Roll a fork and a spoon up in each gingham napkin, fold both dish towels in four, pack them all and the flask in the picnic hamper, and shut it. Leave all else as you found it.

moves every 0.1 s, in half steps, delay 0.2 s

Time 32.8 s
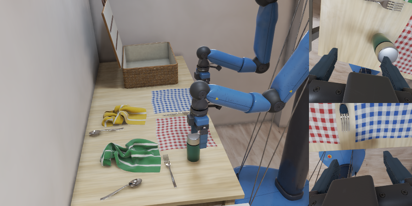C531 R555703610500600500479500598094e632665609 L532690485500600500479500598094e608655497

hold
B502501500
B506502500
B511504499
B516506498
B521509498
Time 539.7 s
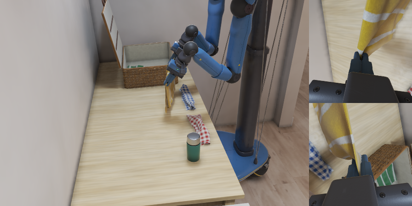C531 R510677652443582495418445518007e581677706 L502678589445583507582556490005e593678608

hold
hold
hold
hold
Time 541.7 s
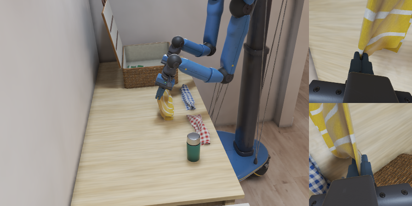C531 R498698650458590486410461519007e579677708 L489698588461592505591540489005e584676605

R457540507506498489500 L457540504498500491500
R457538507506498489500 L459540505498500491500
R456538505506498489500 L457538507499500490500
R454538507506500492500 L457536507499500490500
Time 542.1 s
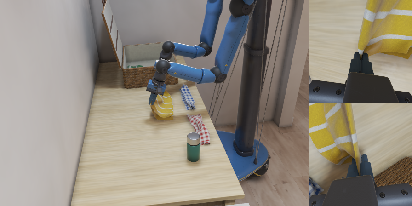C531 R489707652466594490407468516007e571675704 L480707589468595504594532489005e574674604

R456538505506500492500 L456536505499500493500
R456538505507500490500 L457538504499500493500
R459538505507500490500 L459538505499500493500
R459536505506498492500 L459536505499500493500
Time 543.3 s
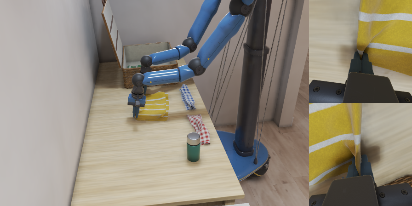C531 R466728654483599503402483512007e546663692 L457728592483599502598517488005e546660602

R500500500
hold
hold
hold
hold
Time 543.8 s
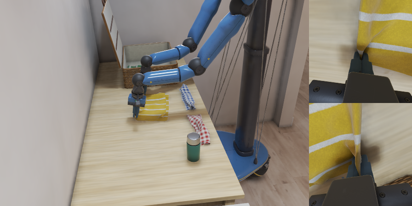C531 R466728654483598502402483512007e546663692 L457728592483599502598517488005e546660602

R500500500500500500540 L503500500500500500540
R499500501500500500540 L501500499500500500540
R499498501500500500540 L500500500500500500540
R500498500499500499540 L499498501500500500540
R500500500499500499540 L500498500500500500528
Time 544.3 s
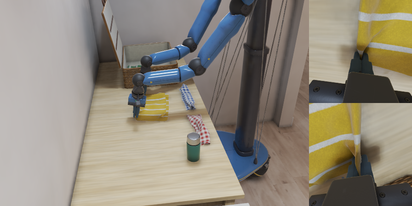C531 R466728654483598503402483512007e545663692 L458728591483599502598517488008e546660602

R501500501500500500527
hold
hold
R500498500 L500498500
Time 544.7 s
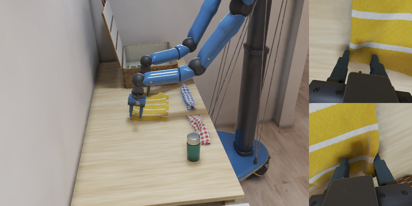C531 R466728655483599502402483512058e545662692 L457728591483599502598517488050e546660602

R499494499 L499496501
R496490498 L499490501
R494488500 L497486500
R496488501 L497488500
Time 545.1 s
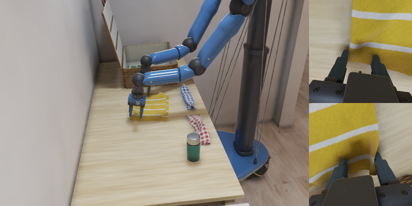C531 R466727654483599502402483512058e545662692 L457727592483599502598517488050e546660602

R497490500 L497492500
L500494500
R500498500
hold
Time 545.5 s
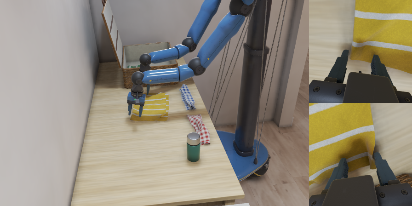C531 R465725654483599502402483512058e544662692 L457725592483599502598517488050e545660602

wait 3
R503498500
hold
hold
R500500500
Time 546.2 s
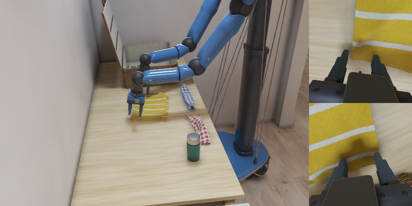C531 R465725654483599502402483512058e545662692 L457725591483599502598517488050e545660602

hold
R500494500 L501496501500498500508
R500468497499494499500 L507472502500494497500
R503444494497486494500 L515448505497486494500
R505446493499476493500 L525448510499476493500
R506462492502468493500 L533464513502468493500
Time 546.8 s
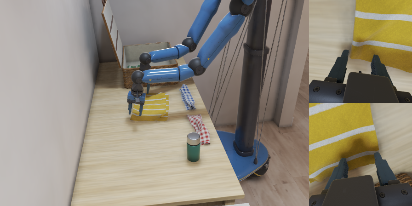C531 R465722654484599501402484510058e545662692 L457722592484599502598516490050e546660602

R505480490502466493500 L539478516502466496500
R502490490502464496500 L542488519503464497500
R502496490503464497500 L545494519504462499500
R505496490503464497500 L547494522506462500500
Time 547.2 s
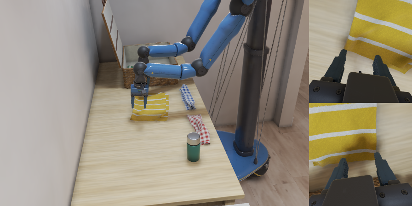C531 R466713652489599499401489488058e542660691 L464713594488599499599512512058e550663604

R505496490503464497500 L550494525506462500500
R503498492503464497500 L553496525504464499500
R502498490504464499500 L553498525504464499500
R503498489504464499500 L551498526506462497500
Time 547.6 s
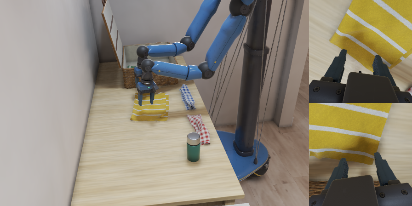C531 R467712650492600498408492461058e541659690 L474712599488599499591511541058e560669606

R503500489503466497500 L550498528506462497500
R505500487503466497500 L550500528504464499500
R503498486503464497500 L547502530504464499500
R505500485503462497500 L547502533504464499500
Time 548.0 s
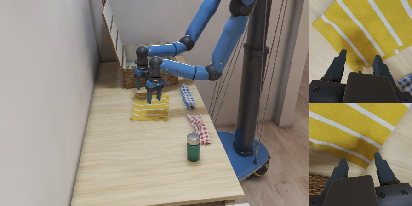C531 R467712648494600499422494437058e540658689 L486712605489599499575509565058e570673609

R504502483500462497500 L545502534504466499500
R505504482500462497500 L547504536504466499500
R504504480501462499500 L547506539504466499500
R504506478501462499500 L545508543504466499500
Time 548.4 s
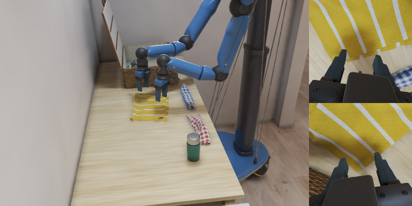C531 R468713644496600499443497418058e539656686 L496712612490599499555506583058e579676610

R504508478501464499500 L545508546504464499500
R505508479500464497500 L545510546504464499500
R505506479500466497500 L542510543504468499500
R504508480501470499500 L537508540504472499500
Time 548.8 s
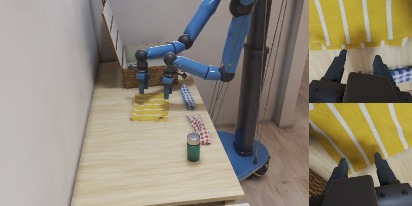C531 R469714640498600500469499405058e537653683 L506714621490600499530503595058e588677611

R504506483500476500500 L528508534504478499500
R502504487500482500500 L520506525504484499500
R502502493500490500500 L511504515
L504502504500498500500
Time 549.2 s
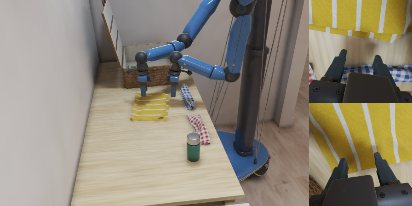C531 R470716635499600500492500400058e536651681 L515716630491600500509501600058e595678611

hold
hold
B502501500
B508503500
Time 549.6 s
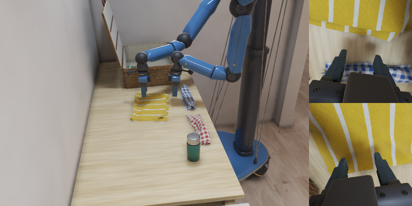C531 R470716634499600500497500400058e536650680 L516716632491600500505500600058e596678611

B517506499
B523509499
B526510499
B525509499
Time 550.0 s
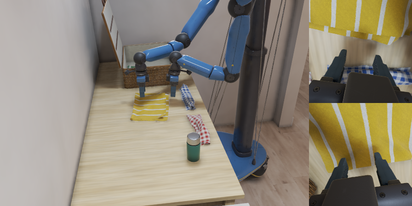C531 R466715633499600500496500400058e532650679 L512716630491600500506500600058e592678609

B521507499
B512504499
hold
hold
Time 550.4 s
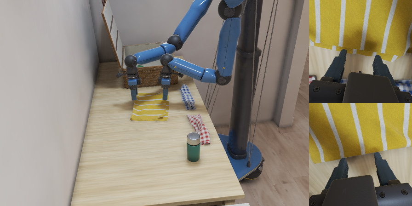C531 R454717628500600500496500400058e522650674 L500717625492600501506500600058e582678604

R504496502500500500500
hold
hold
hold
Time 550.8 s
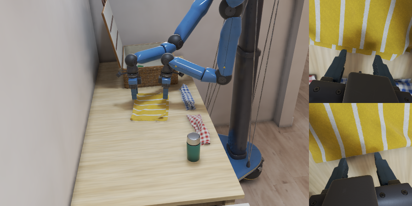C531 R456716629500600500496500400058e521650674 L502716626491600500506500600058e581678604

hold
hold
hold
hold
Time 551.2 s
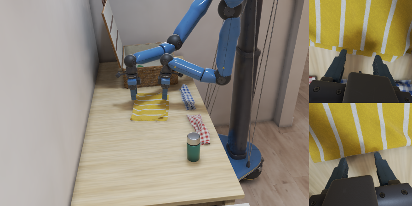C531 R455716628500600500496500400058e521650673 L501716625491600501506500600058e581678604

R501516499 L500516500
R500534497 L500534497
R500550497 L503550497
R503556497 L503556497500498500500
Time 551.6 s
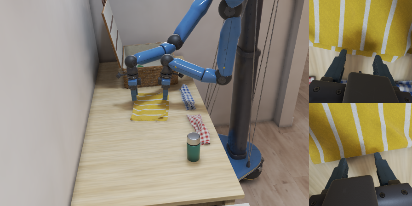C531 R455719628500600500496500400058e521650673 L501719625491600500506500600058e581678604

R506548497500498500500 L501548499
R503532497 L501532499
R501518499 L501516499
hold
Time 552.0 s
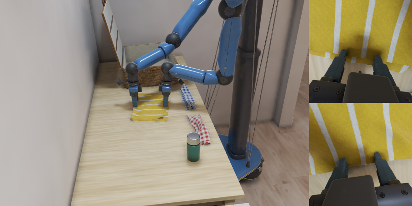C531 R455728627500600500497500400058e518646671 L502730625492600500505500600058e583678603

hold
hold
hold
hold
hold
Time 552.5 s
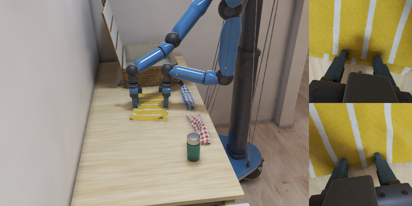C531 R456731628500600500497500400058e518645671 L502731625491600500505500600058e584678603

R497500500
hold
hold
hold
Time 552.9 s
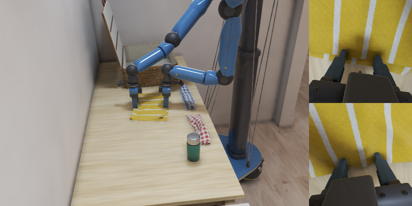C531 R455731627500600500497500400058e517645670 L502731625491600500505500600058e584678603

L500502500
R500504500 L500504500
R500508500 L500504500
R500510500 L500506500
hold
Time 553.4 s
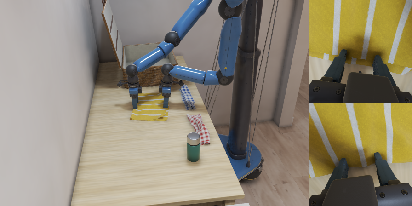C531 R455731627500600500497500400058e516643670 L502731625491600500505500600058e583678603

hold
hold
R501510501500500500497 L500506500500500500497
R501508501
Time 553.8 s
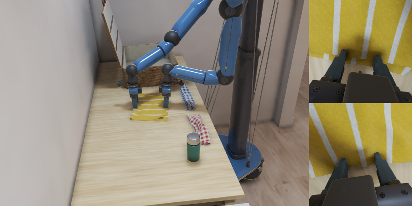C531 R455731627500600500497500400058e516643670 L502731625491600500505500600058e583678603

hold
L500506500500500500497
R501506501500500500497
L499506499501500499497
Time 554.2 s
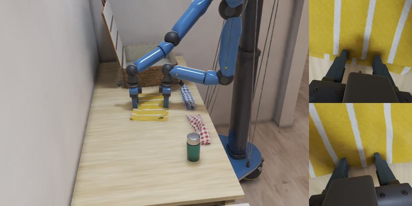C531 R455731627500600500497500400055e516643670 L502731625491600500505500600053e584678603

R501508501500500500497
L500506500499500499497
R501508501500500500497
L500506500500500500497
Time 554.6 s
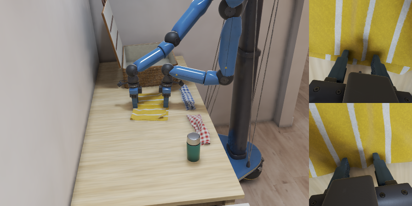C531 R455731627500600500497500400051e517644670 L502731625491600501505500600047e584678603

R501508501500500500497
L500506500500500500497
R500508500500500500497
L499508499500500500497
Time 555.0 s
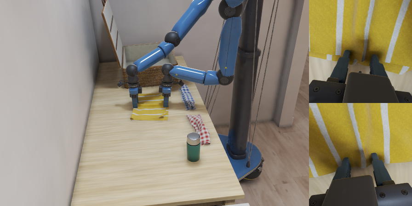C531 R455731627499600500497500400046e517644670 L502731625491600500505500600042e583678603

R501508501500500500497
L500506500500500500497
R501508501501500499497
L500508497500500500497
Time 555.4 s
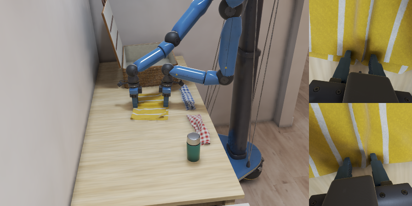C531 R455731627499600500497500400041e517644670 L502731625491600500505500600037e583678603

R501508501500500500497
L500506500499500499497
R501508501500500500497
L500508500501500499497
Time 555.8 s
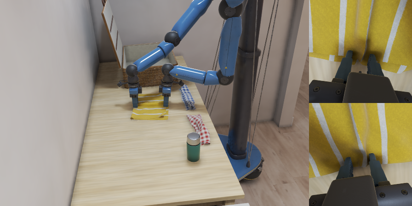C531 R455731627499600500497500400037e517644670 L502731625491600500505500600032e583678603

R501508501500500500497
L500506497500500500497
R501510501500500500497
L500506500500500500497
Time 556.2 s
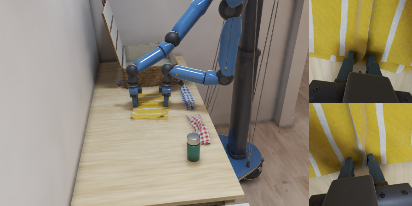C531 R455731627499600500497500400032e517644670 L502731625491600501505500600027e583678603

R501508501501500499497
L500508500500500500497
R501508501500500500497
L501506499500502497497
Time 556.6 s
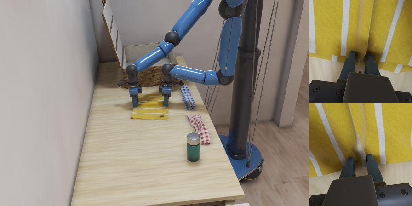C531 R455731627500600500497500400028e516643670 L501731625491600500505500600022e584678603

R501510501500500500497
L500508500500500500497
R501510501500500500497
R501508501 L500506500500500500497
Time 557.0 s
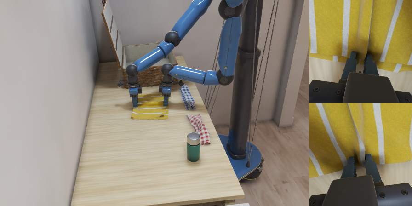C531 R455731627500600500497500400024e517644670 L502731625491600500505500600017e583678603

R501508501500500500497
R501510501 L500508500501500499497
R501510501500500500497
L500506500500500500497
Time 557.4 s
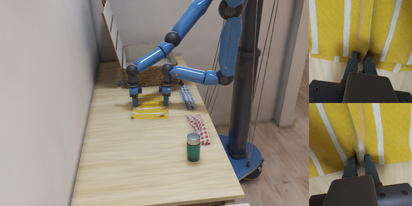C531 R455731627499600500497500400020e517644670 L502731625491600500505500600013e584678603

R501510501501500499497
L500508500499500499497
hold
R501508501 L501508499501500499497
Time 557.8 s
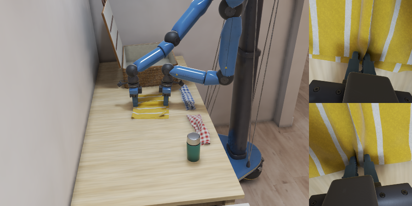C531 R455731627500600500497500400017e516643669 L501731625491600500505500600009e583678603

R501508501499500499497
L501506499
hold
hold
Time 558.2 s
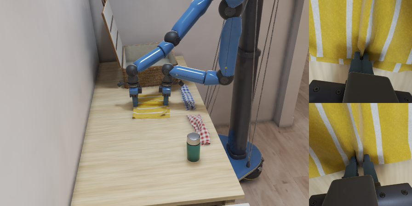C531 R455731627500600500497500400016e516643670 L501731625491600501505500600005e584678603

R501510501500500500492
R501510501500500500492
R500508503501500501495 L501508499
hold
R500508503500500500500
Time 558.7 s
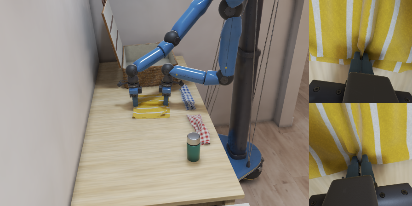C531 R455731627500600500497500400009e516643670 L501731625491600501505500600005e584678603

hold
hold
R500510503500500500490
hold
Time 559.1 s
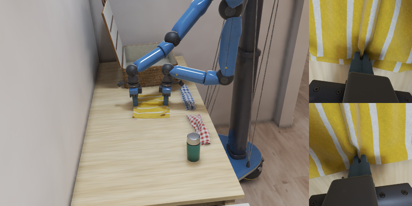C531 R455731627500600500497500400004e516643670 L501731625491600501505500600005e584678603

hold
L501508499499500499508
hold
hold
hold
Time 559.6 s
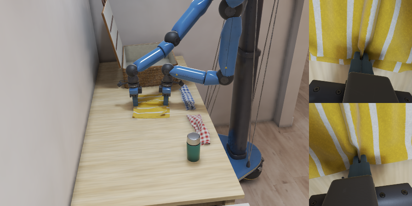C531 R455731627500600499497499400003e516643670 L501731625491600500505500600005e584678603

L501506499
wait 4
L500508500501500499494
L500508500501500499494
L500506500499500499494
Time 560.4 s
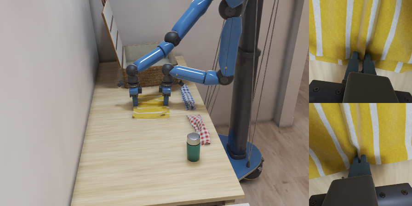C531 R455731627500600499497499400003e516643670 L502731625491600500505500600013e584678603

hold
L500508500
hold
hold
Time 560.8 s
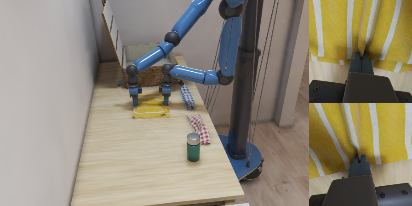C531 R455731627500600499497499400003e516643670 L502731625491600500505501600005e583678603

L500506500
hold
hold
hold
hold
hold
hold
hold
hold
L500508500
hold
L500506500
hold
hold
hold
hold
hold
hold
hold
hold
hold
hold
L500508500
hold
L500506500
hold
hold
hold
hold
hold
hold
hold
L500508500
hold
L500506500
hold
hold
hold
hold
hold
hold
hold
hold
L500508500
hold
L500506500
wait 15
L497500500
hold
hold
L500502500
hold
